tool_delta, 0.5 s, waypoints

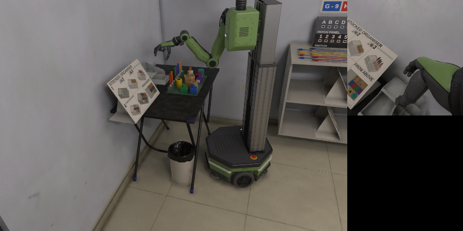R -131 675 1903, -40 92 0, -91 -40 8, 70, tips 15 4 125, 24 90 125, 6 90 126, -10 40 66. Base. Camera 1628, -3 53 85, 100 6 0

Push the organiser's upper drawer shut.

R496464583522503508500t500500500i500500500m500500500r500500500 B500500500
